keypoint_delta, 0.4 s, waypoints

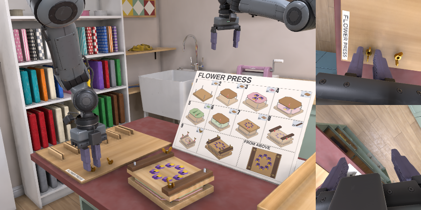R 291 87 1292, -1 99 16, 97 -3 24, 94. L -219 395 804, 0 100 0, 72 0 69, 24. Base. Camera 1286, -1 26 97, 100 4 0

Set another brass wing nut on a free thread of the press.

R500500500 L500500500483500484517500516 B500500500
